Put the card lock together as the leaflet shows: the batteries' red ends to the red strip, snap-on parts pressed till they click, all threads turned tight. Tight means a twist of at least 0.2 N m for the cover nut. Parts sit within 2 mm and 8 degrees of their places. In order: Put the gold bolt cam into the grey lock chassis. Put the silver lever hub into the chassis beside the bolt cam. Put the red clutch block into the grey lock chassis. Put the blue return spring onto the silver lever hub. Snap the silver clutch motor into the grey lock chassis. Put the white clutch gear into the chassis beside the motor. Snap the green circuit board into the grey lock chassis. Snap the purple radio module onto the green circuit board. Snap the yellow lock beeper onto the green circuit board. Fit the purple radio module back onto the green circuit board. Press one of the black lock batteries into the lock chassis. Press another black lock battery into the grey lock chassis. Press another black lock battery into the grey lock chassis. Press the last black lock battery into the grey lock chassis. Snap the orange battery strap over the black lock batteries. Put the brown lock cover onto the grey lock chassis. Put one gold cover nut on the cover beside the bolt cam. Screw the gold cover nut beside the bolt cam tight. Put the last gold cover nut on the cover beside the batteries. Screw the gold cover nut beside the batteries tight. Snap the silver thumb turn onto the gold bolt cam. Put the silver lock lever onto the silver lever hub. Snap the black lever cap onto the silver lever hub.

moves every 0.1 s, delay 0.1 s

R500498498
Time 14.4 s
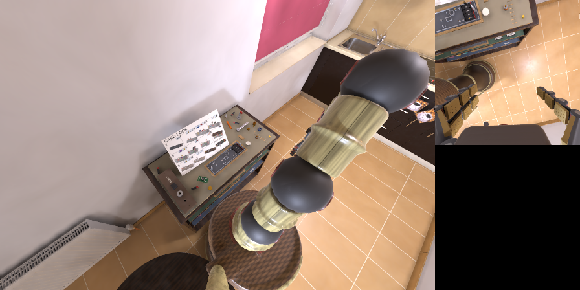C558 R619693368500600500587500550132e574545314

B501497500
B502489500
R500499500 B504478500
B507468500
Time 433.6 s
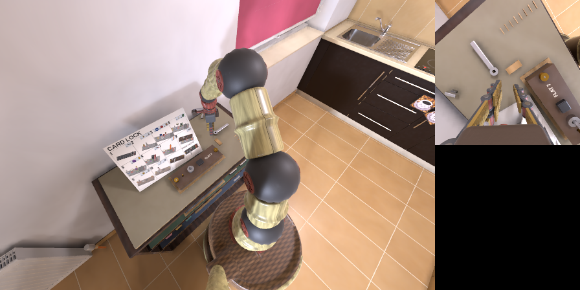C558 R491697406501600500518500402029e517554333

R490499530500480501500
R490498530501480501500
R490498530501480501500
R490498529501480500500
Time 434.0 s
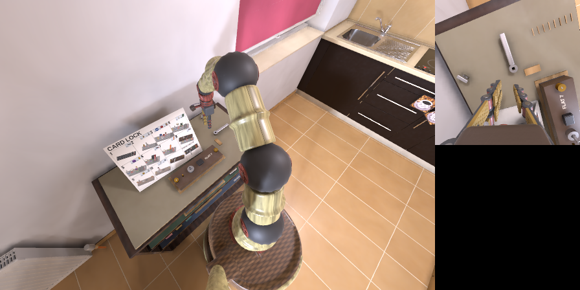C558 R486697418500600500545500411029e514560340

R489498530501480500500
R489499529500480500500
R490498530500480500500
R490499530501480501500
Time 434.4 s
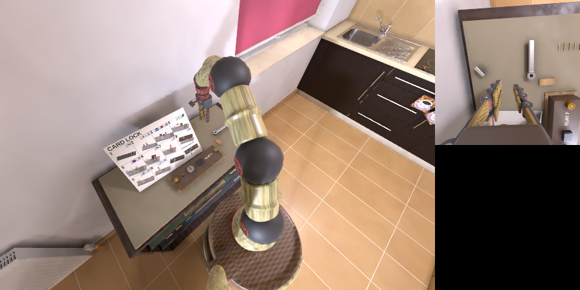C558 R482697431500600499569499427029e512567348

R490500530501480501500
R490503528501480500500
R490506528501480500500
R491512526501480501500
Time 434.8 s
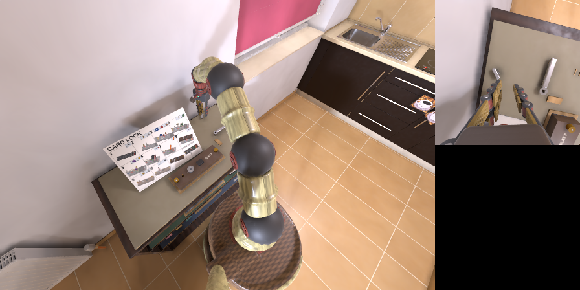C558 R478698442500600500585500447029e509576355

R493518521500480501500
R495521515501482500500
R497520508501485500500
R499513502501489500500
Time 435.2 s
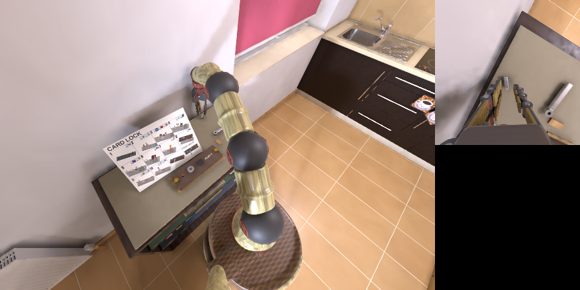C558 R474706451500600500597500474029e507587362

R500505499
hold
hold
hold
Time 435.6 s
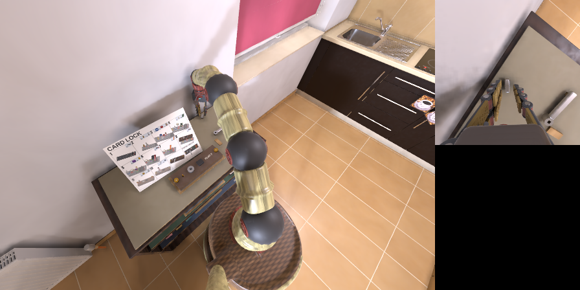C558 R474709451500600500598500481029e506590363

R500503499500500501500
R500508500
R501511499
R501510499500499500500
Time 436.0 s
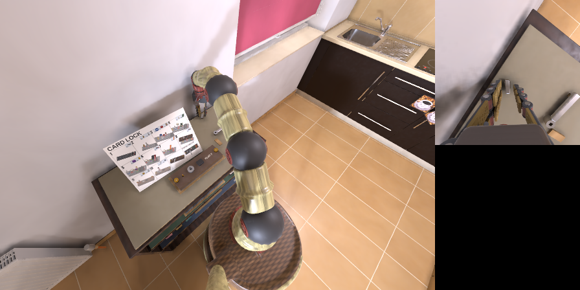C558 R474711452499600500598501481029e506591364

R501507498
R500505498
R500502499
hold
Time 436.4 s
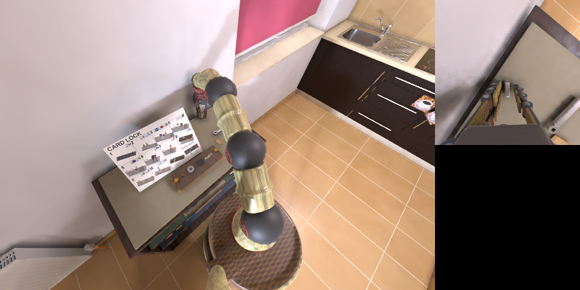C558 R474715452499600500598501482029e506593365

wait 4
R500498498
hold
hold
hold
R500498498500500500471
hold
hold
R501498499
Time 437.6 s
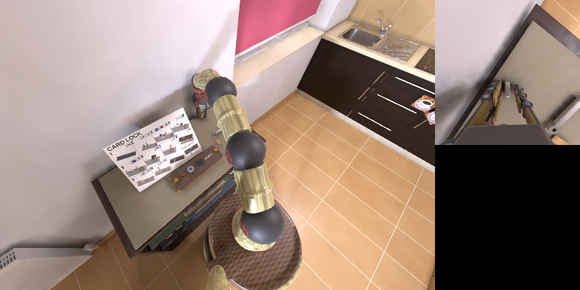C558 R474715451499600499598501482029e506593365

hold
hold
hold
hold
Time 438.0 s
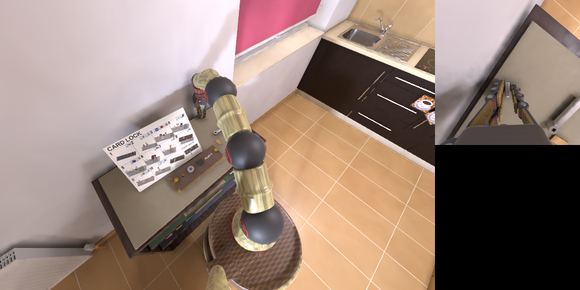C558 R474715452499600499598501482013e506593365

hold
hold
hold
hold
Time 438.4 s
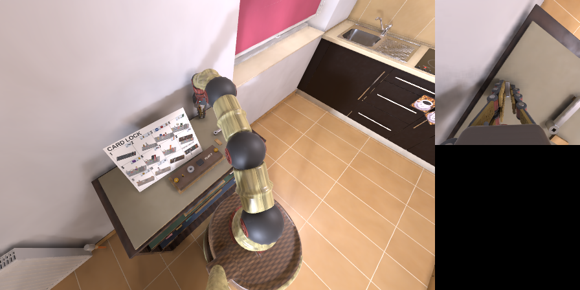C558 R474715452499600499598501482011e506593365

hold
hold
R501486497500499500500
R501474492500497500500
R504465479501494500500
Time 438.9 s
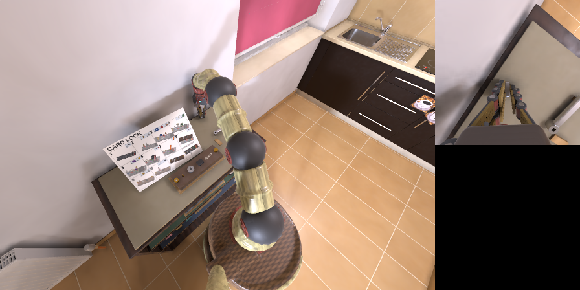C558 R474714451499600499598501482011e506592364

R508466462500491500500
R511472451500489500500
R511480446499488500500
R512488443499489499500
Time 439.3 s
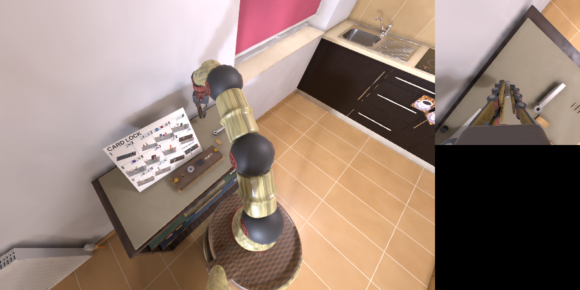C558 R477702441499600501600501492011e509575354

R512489444499489499500
R512489443499489500500
R511488443499488500500
R510489442499488500500
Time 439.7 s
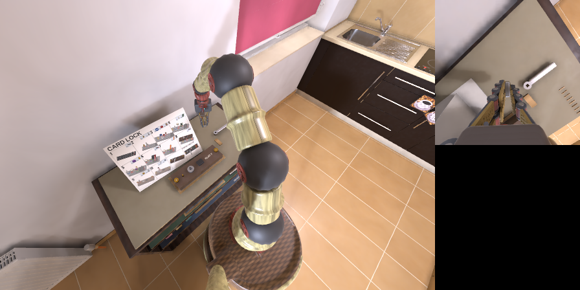C558 R482697417499600501600501510011e512560340

R508489442499488499500
R504491442499489500500
R498491443499489500500
R491492443498489500500
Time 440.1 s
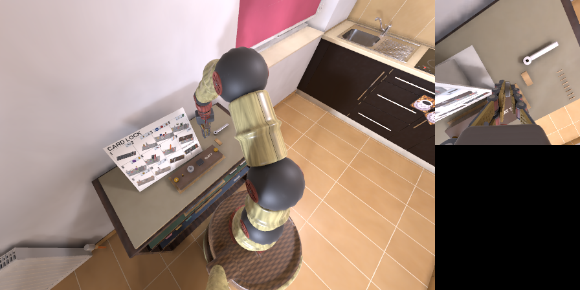C558 R485693394499600501597501526011e516549324

R484492445499489499500
R476494448499489500500
R470496450499488500500
R465497454499488500500
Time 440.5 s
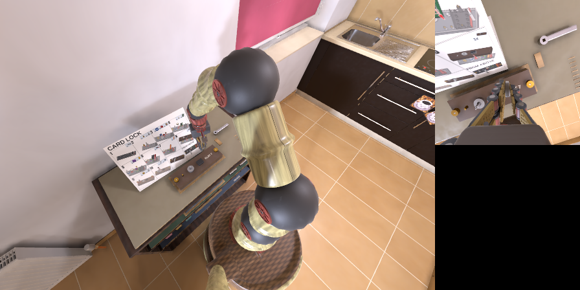C558 R479690372500600501591500540011e515543311

R461498457499489501500
R459499459499489501500
R459502461499489501500
R463509465499489501500
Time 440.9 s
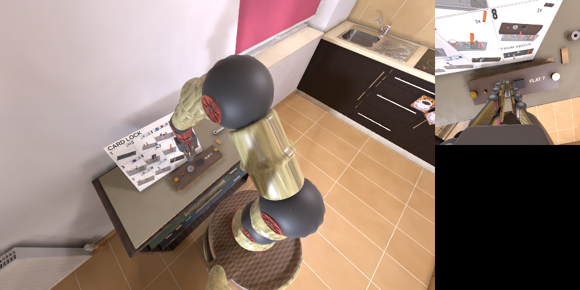C558 R465690354500600501584499555011e511541303

R469515470499490501500
R481518481499493501500
R491516492499496501500
R498510499
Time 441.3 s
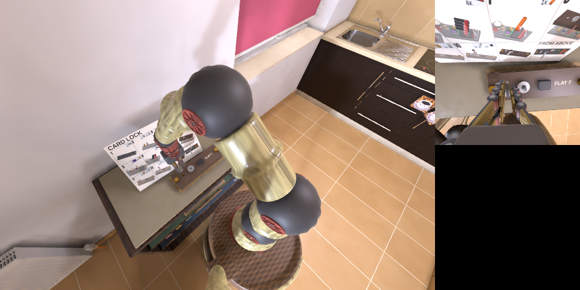C558 R453696342501600500576499565011e503544301

R500503500
hold
hold
R505499495
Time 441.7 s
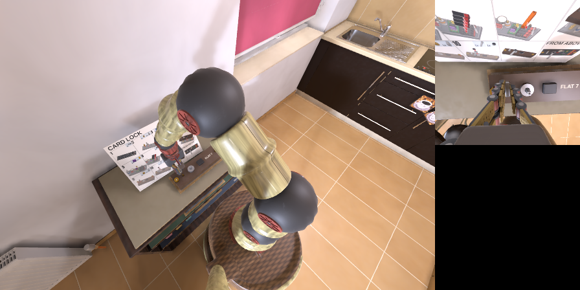C558 R452699341500600499575501566011e501545302

R508499492
R510499490
R508500492
R505502495
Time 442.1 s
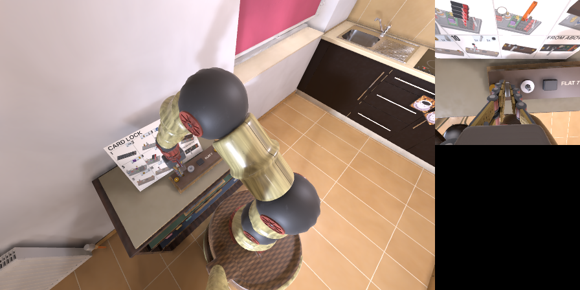C558 R454699339500600500575501566011e503545301

R503504498
hold
hold
hold
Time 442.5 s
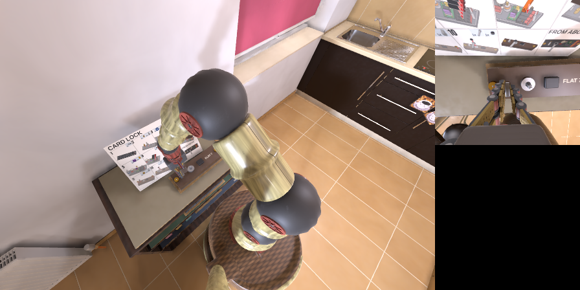C558 R455701338500600499575500566011e502545301

hold
hold
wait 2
R501499501
hold
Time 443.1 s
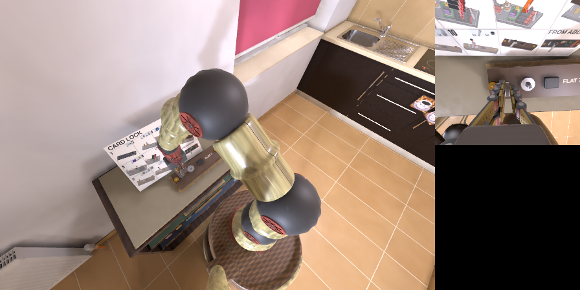C558 R455700338500600499575500566011e502545301

hold
hold
R502498499500499500500
R502499499
R502500500500499500500
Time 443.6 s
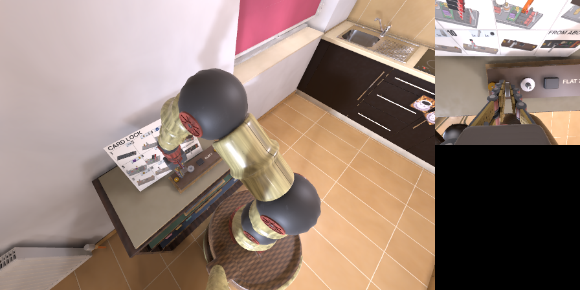C558 R455701338500600499575500567011e502545301

hold
R501502500
R501503499
hold
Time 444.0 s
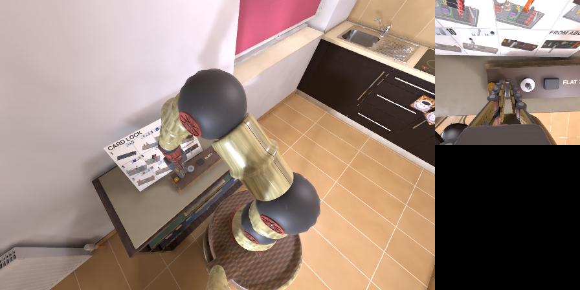C558 R455701338500600499574500567011e502546302

hold
R501499499
R501496499
R502495499
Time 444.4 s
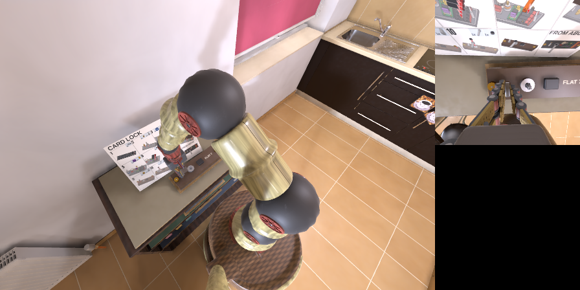C558 R455701339500600499574500567011e501546302

hold
R502499499
R501501500
R501503500
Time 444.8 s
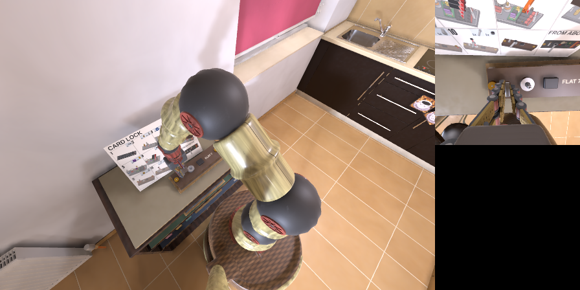C558 R455700338500600499574500567011e502545301

R501504500
R502503499
hold
hold
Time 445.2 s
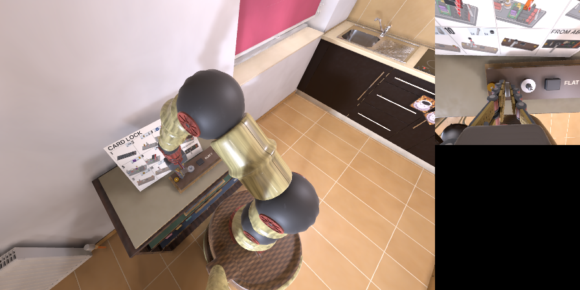C558 R455702338500600499574500567011e501546302

hold
hold
R501504500
R501509500
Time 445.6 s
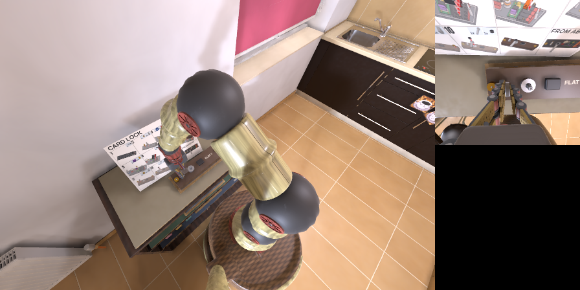C558 R455703338500600499574500567011e501546302

R501512499
R501512499
R501513499
hold
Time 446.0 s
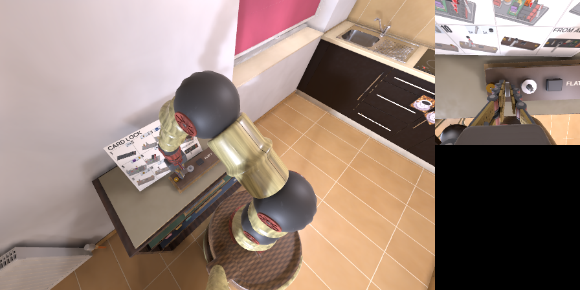C558 R454704339500600500574500567011e499548304

hold
R501508499
R502503499
R502499499
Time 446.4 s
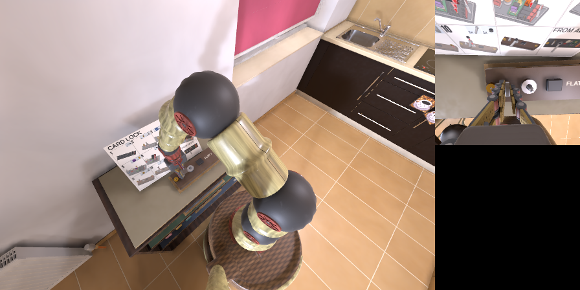C558 R454704339500600499574500567011e499548304

R502495499
R502491499
R502489499
R502491499
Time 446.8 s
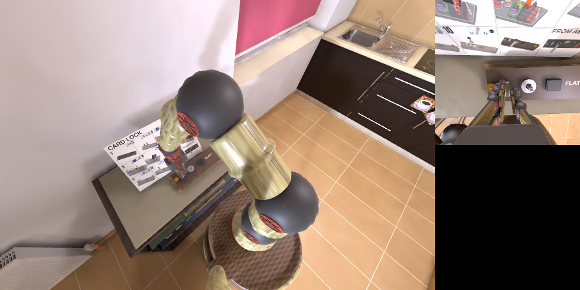C558 R456703338500600499574500567011e501546302

hold
hold
R500500500
R501504500
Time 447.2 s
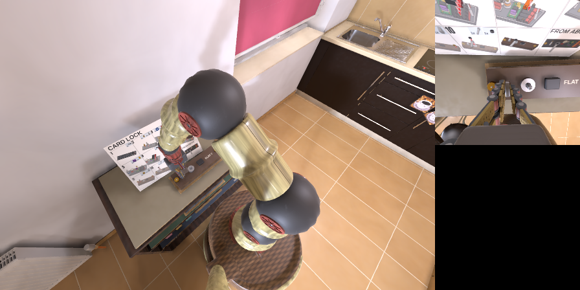C558 R456702338500600499574500567011e502546302

R502506500
R501505500
R501502500
hold
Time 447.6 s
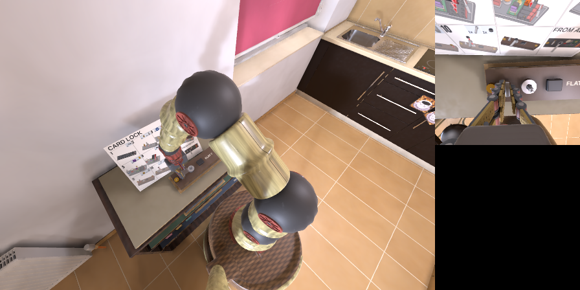C558 R455704338500600499574500567011e500547303

hold
R501500500500500501510
R501500500500500501506
hold
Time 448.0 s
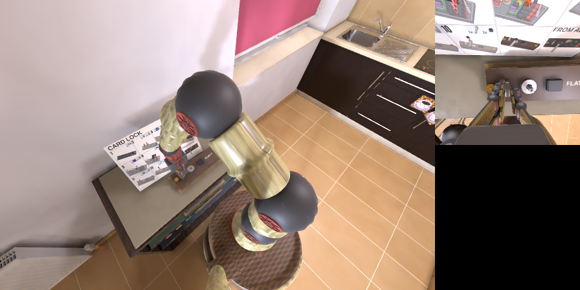C558 R455704338500600499574501567011e500547303

hold
hold
hold
hold
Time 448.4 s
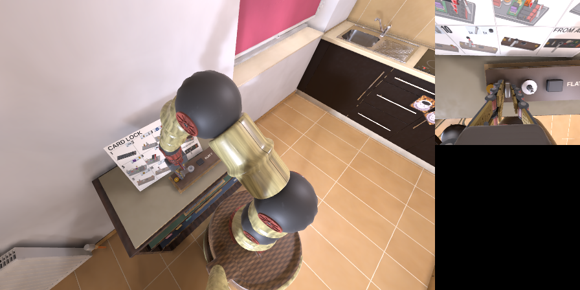C558 R455704338499600499574501567017e500547303

hold
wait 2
R502495499
R502488499
R501485499
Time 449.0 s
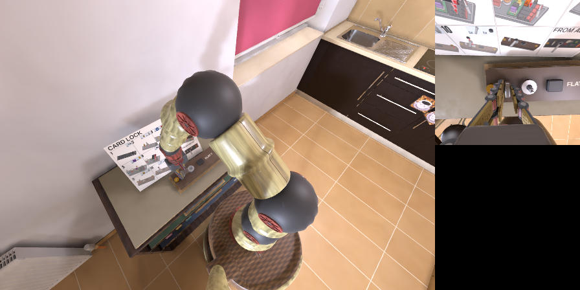C558 R456704338499600499574501567017e501547303

R501489500
hold
hold
hold
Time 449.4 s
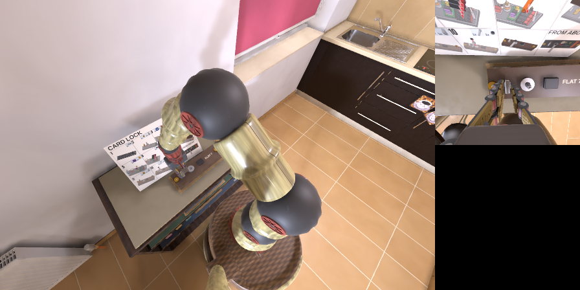C558 R455700338499600499574501567017e503545301

R505489504500494500520
R510480509500489500500
R518478519500484500500
R526484526500482500500
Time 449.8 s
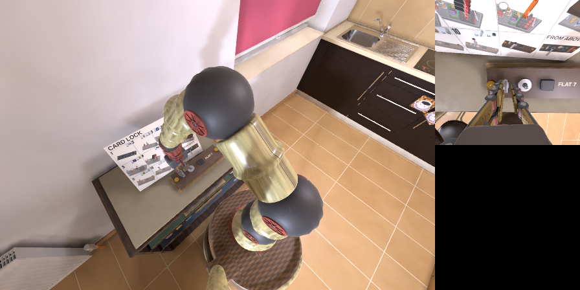C558 R457697340499600499569501573017e506543300

R529491532500481500500
R530495534501480500500
R529498534501480500500
R530499533501480500500
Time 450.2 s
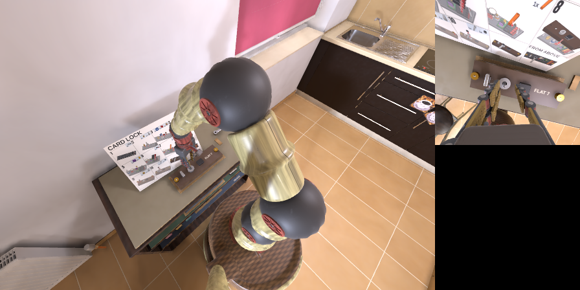C558 R467693352499600499547502588037e511542303

R529500533501480500500
R529501534501480499500
R527501535501480499500
R526503535501480499500
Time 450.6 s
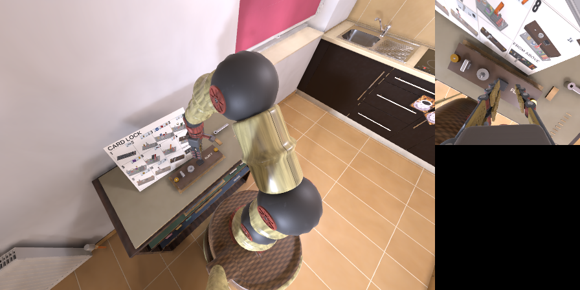C558 R478693366499600499521501598037e515543310

R525503537501480500500
R524505537501480500500
R521506539501480499500
R519507539501480499500
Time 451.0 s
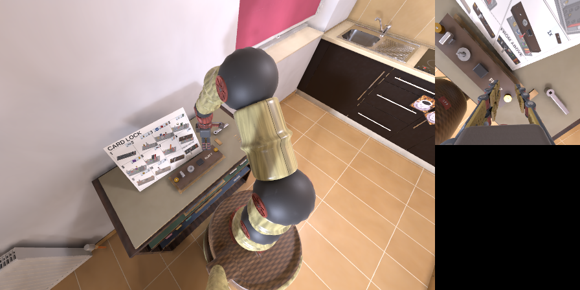C558 R488695381499600499493501600037e517546318

R516509540501480499500
R514510540501480500500
R511512539501480500500
R510513539501480500500
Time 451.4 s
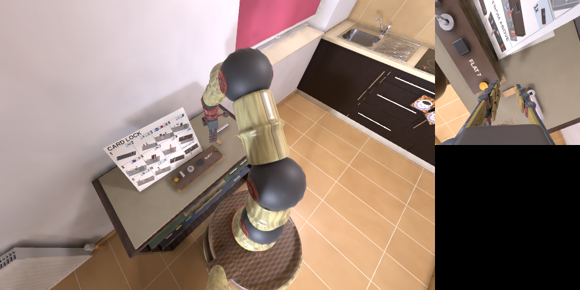C558 R494699397500600499465501594037e518553330

R509515538501481500500
R508516535501482500500
R506516525501485500500
R504514515501489500500
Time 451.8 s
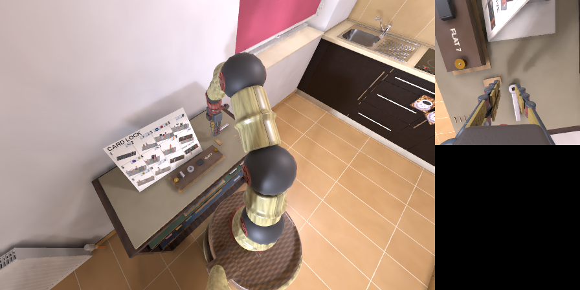C558 R497704411500600498444501583037e519562341

R501507506501494500500
hold
hold
R500499498
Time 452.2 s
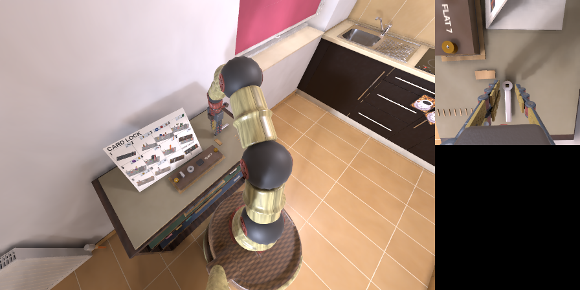C558 R498710416500600499433501574037e518566345

hold
R500499499
hold
R499498498
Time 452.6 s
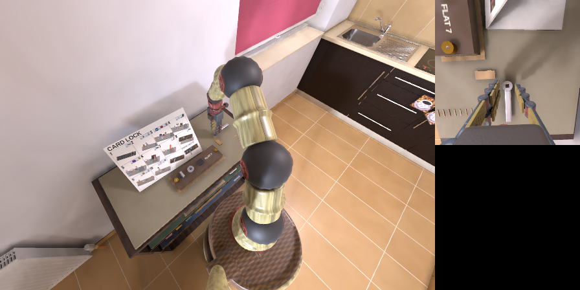C558 R498710416500600499433501574037e518566345

R499498498
hold
R500498499
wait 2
R500503499501500500500
R500508499
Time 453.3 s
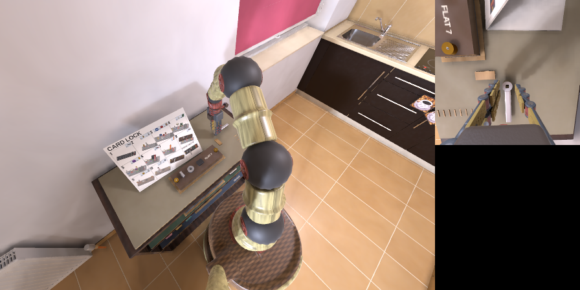C558 R498710416500600499433501574037e518565345

R500513498501500499500
R500513499
R500511499
R501506499
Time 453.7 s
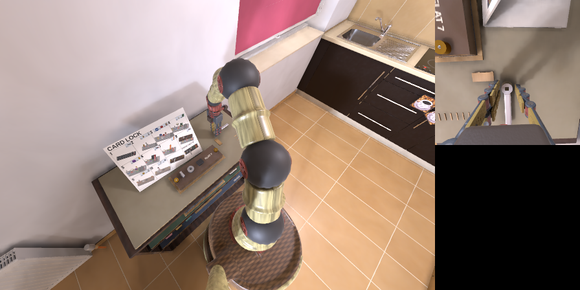C558 R498714416501600500433500574037e517568347

R501502499
hold
hold
hold
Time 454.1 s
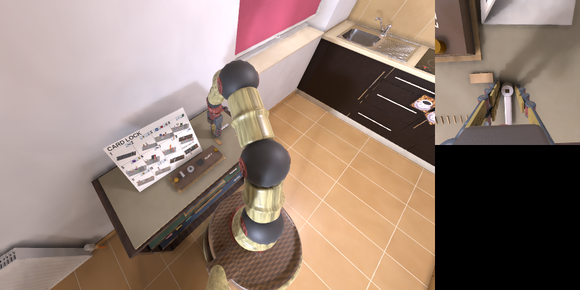C558 R498717416501600500433500574037e517569348

R500498499500500500480
hold
hold
hold
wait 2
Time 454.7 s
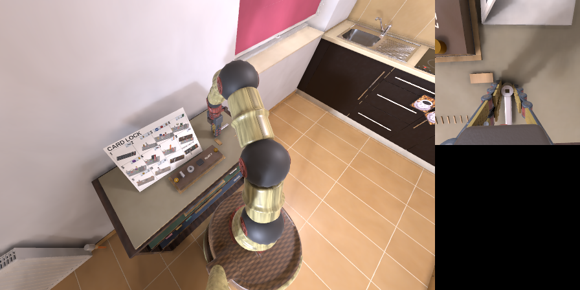C558 R498717416501600500433500574028e517569348

hold
hold
hold
hold
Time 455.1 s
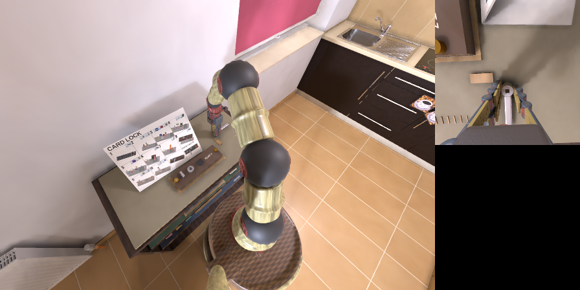C558 R498717416501600500433500574026e517569348

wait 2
R500488498500503500500
R498478495500507500500
R494472488500512500500
R491475479500516500500
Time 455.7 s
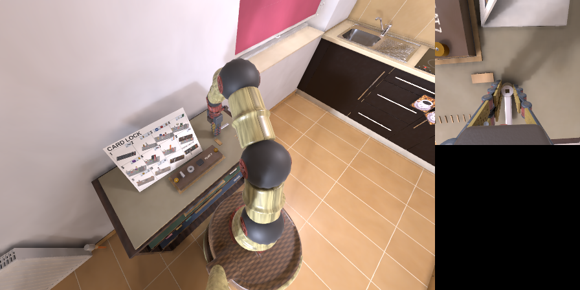C558 R498713415500600500436500577026e518567345

R488480474500519500500
R486484471499519500500
R485489469499519500500
R485491469499519500500
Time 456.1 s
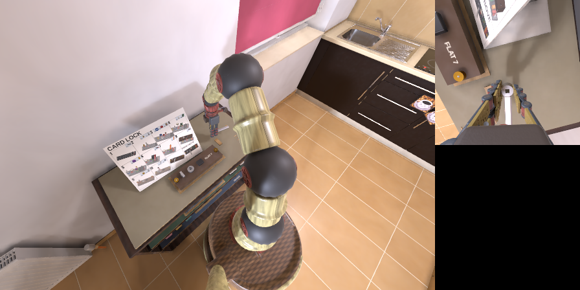C558 R494705408500600500454500589026e516559338

R486493468499519500500
R486493469499519500500
R486493469500519501500
R485492469500519501500
